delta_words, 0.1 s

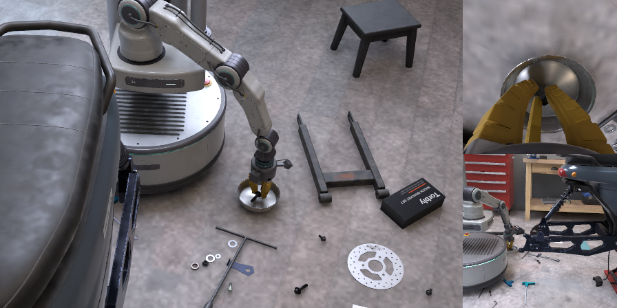R 185 1627 1518, 0 100 -1, 44 -1 -90, 13. Camera 1654, 4 69 72, 100 -5 0

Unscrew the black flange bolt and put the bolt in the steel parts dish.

R right 0 tipaway 0 open 19
